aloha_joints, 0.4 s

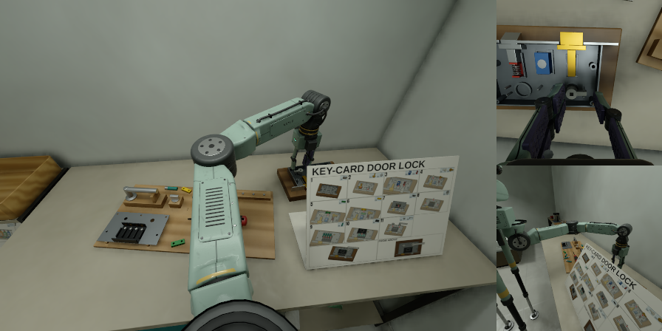R joints -11 95 86 73 -93 -95 111, 783 -269 852, 0 0 -100, -11 99 0, 42. Torso joints 612. Base. Camera 240 -9 1349, 74 -8 -66, -10 -99 0
[-0.186, 1.654, 1.499, 1.272, -1.624, -1.664, 1.940, 0.35, 0.612, 0.000, 0.000, 0.000]

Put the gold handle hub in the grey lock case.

[-0.358, 1.691, 1.477, 1.445, -1.678, -1.683, 1.574, 0.46, 0.611, 0.000, 0.000, 0.000]
